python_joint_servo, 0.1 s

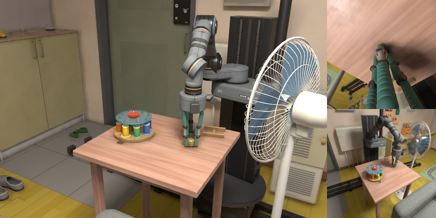R joints 26 -50 41 87 -16 60 -4, 586 102 23, 0 0 -100, 21 -98 0, 28. Torso joints 627. Base. Camera 1428 682 550, -71 -61 -36, -65 76 0
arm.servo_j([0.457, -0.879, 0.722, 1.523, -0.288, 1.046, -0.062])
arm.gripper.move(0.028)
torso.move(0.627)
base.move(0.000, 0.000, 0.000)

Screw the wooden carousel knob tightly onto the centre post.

arm.servo_j([0.465, -0.836, 0.673, 1.497, -0.314, 1.135, -0.229])
arm.gripper.move(0.020)
